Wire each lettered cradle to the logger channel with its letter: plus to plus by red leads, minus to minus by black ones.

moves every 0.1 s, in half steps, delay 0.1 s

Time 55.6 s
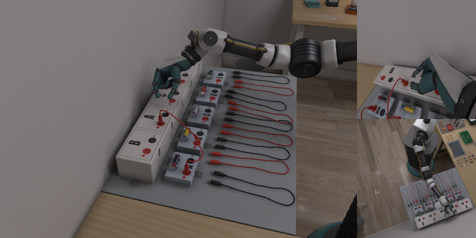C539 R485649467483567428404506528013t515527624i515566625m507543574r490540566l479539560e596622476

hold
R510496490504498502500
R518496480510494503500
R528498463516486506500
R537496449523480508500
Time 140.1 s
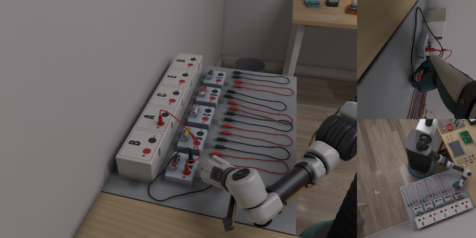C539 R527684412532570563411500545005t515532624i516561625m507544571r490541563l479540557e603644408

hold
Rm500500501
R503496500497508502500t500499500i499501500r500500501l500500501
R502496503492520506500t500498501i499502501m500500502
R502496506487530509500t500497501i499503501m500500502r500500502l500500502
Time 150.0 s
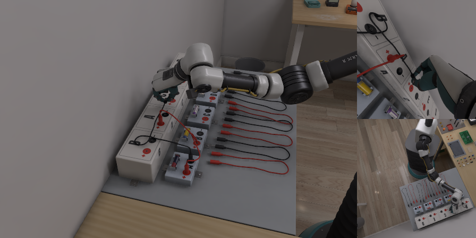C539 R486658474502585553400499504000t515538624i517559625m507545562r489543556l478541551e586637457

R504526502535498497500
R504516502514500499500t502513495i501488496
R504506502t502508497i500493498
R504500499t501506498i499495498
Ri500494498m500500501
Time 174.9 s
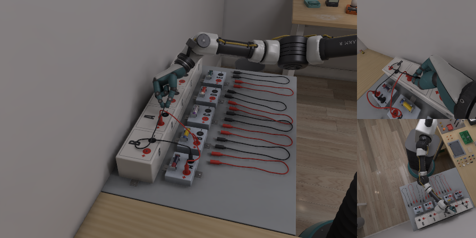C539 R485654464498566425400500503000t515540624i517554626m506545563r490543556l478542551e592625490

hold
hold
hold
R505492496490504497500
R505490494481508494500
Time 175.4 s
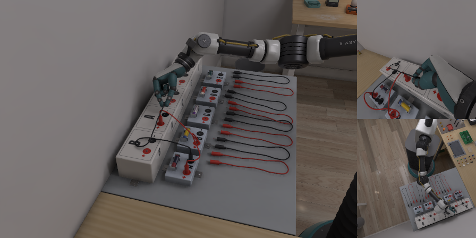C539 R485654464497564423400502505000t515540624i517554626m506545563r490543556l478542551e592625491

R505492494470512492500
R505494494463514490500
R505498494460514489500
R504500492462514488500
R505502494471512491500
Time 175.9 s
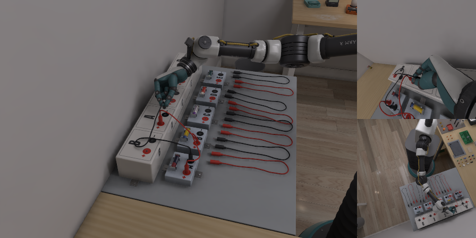C539 R485653462491537407402514515000t514540624i517554626m506545563r490543556l478542551e594626493

R506500495481508494500
hold
hold
R503496498500500500500
hold
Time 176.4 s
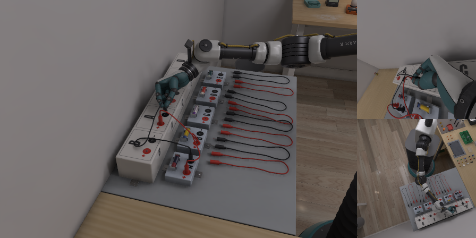C539 R485653461490531406403517516000t514540624i517554626m506545563r490543556l478542551e595627493

hold
hold
R508494497
R508496497
R508500497
R506502498
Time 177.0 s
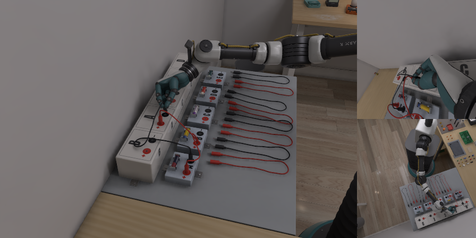C539 R485654461490531406403517516000t514540624i517554626m506545563r490543556l478542551e595627494

R506502498
R504500499
R504500499
hold
hold
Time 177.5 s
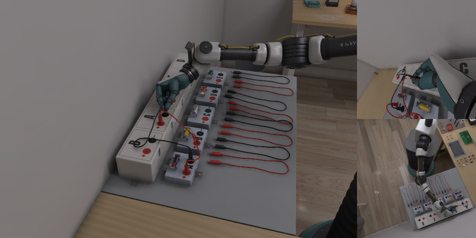C539 R485655461490531406403517516000t515540624i517554626m506545563r490543556l478542551e595627493

R504496502504498502500
R502494503512496503500
R504492505519496506500
R505492506522496506500
R504492509525494507500i501489496r500501499
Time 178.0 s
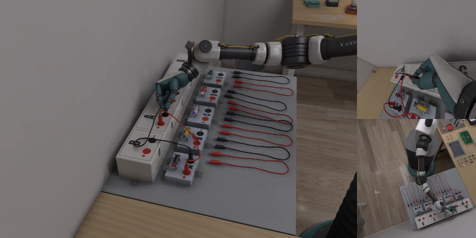C539 R485655462491541409402512515000t515540624i517553626m506545563r490543556l478542551e595626494

R503492508527492507500t501511496i502489496
R502492506530492508500t501511496i502489496
R502490503529494509500t501507498i501494498
R504490502526494509500
R506492498523494508500t500503499i500497499m500500501r500499501l501499501
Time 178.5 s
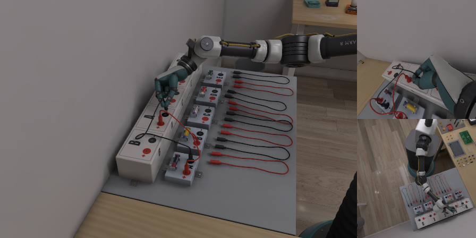C539 R485655465493562422401502511000t515541624i517552625m506545563r490543556l478542551e595626494

R505494496515496504500t500504499m500500502r500499502l501499502
Ri501496499m500499503r500499503
Rr500499502l501499502
hold
Rt501504499m500500501
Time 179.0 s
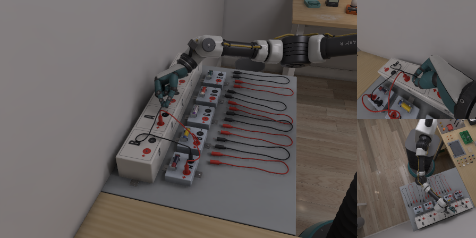C539 R485655464493567426400500509000t515542624i517552625m506544566r490542559l479541553e595626494

Ri501495498r500500501
Ri500495498
R505496504504500499500
R507496510512500499500
R510498517524500500500
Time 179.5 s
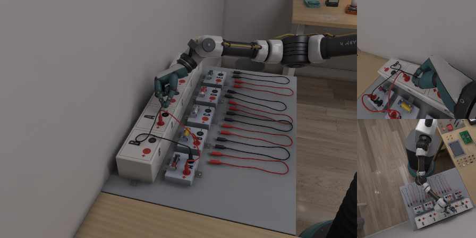C539 R486655465494570428400500509000t515541624i517551625m506544567r490542559l479540553e595626494

R510506525536498499500
R509510526545496497500
R508512524549494497500
R507510520545496497500t501506498
R506508515538498498500t501505499
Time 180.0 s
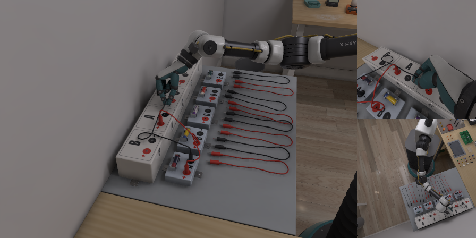C539 R487659472497589455400500506000t515541624i517551625m506544567r490542559l479540553e593628491

R506502508526500499500
hold
Rt501505498
hold
hold
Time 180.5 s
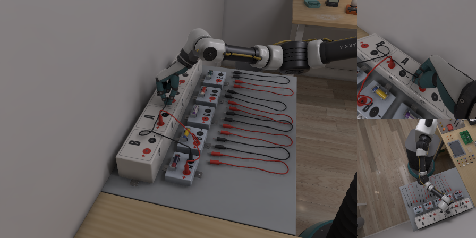C539 R487660475498595469400500506000t515541624i517551625m506544567r490542559l479540553e593629489

R503498498506500501500t501503499i501497499m500500501l500500501
R502498496513500501500t500497500i499504500m500500504r500500502l500500502
R503496493522500499500t500489500i499512500m500500506l501498503
R504494492530500498500t500487500i498514500m500500506r500497504l501498503
R504494492539500496500m500499504r500498504l501498503
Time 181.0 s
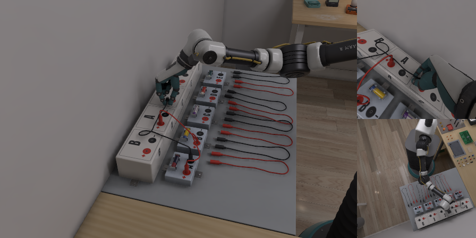C539 R487661474499599487400500506008t515531624i515563625m506544573r490540563l479538557e591631484

R504490492545500497500m500500502l500500502
R504482492550500498500r500500502
R503472493553500499500l500501501
R504466495550500498500
R505468496545500497500r500501501l500500501
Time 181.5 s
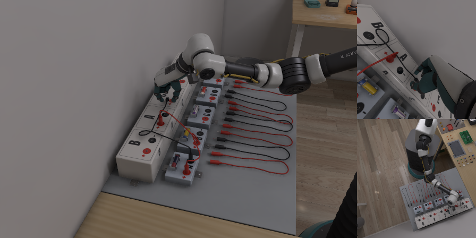C539 R487655475501596529400500506013t515527624i515566625m506544574r490540565l479539559e587635467

R506474498535500497500l500500501
R504482499526500499500
R503490500
hold
hold
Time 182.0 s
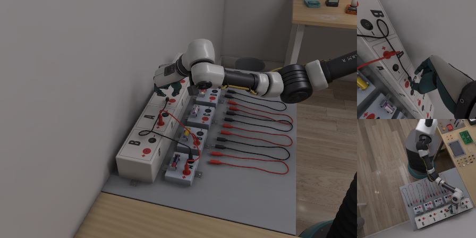C539 R488653475502590543400500506013t515527624i515566625m506544574r490540566l479539560e585636460

hold
R503504510494496499500t500501500i500499500
R502512523488492501500
R501520529486490501500
R503526525488492501500
R503524515493496500500
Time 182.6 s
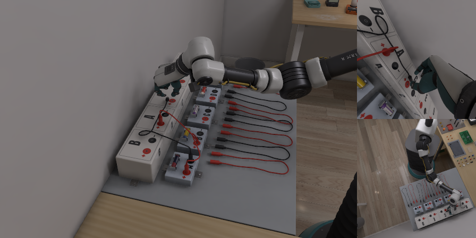C539 R487656479500593537400500500011t515528624i515565625m506544574r490540566l479539560e587636468

R503516508
R502508503
R503504500
hold
hold
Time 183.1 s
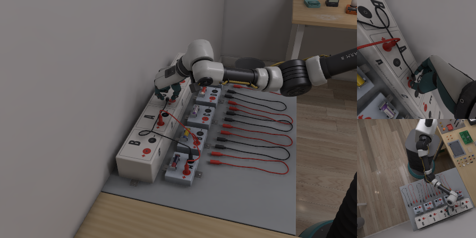C539 R487661481500594535400500499011t515528624i515565625m506544574r490540566l479539560e588637470

hold
R502498499t500505500i500495500
hold
Ri500495500
Rt500504500i501495500
Rt500504500i501495500
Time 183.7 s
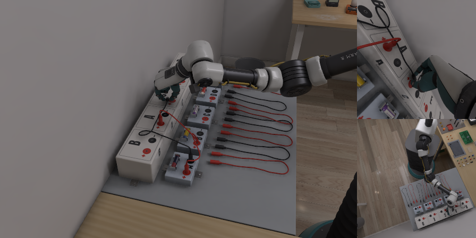C539 R487661481500594535400500499004t515533624i516560626m506544574r490540566l479539560e588637469

Rt500504500i501494500
Rt500503499i500496499
Rt501510497i501490496m500500497r500500498l500501498
Rt502516494i503484493r500500497l501500497
Rt502517493i503484493m500500497
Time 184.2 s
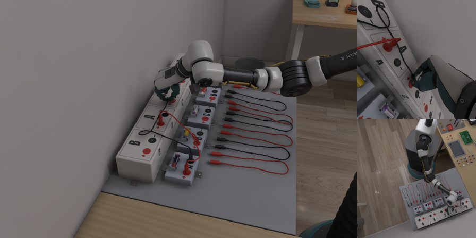C539 R487661481500594535400500499001t515535624i516557625m506544572r490540564l479539558e588637469

Rt502516495i503486495m500500497r500500497l501501497
Rt501510497i501491497m500500497r500500497l501500497
Rt501508498i501492498m500500497
Rt501507498m500500497r500500497l500500498
Rm500500497l500500498
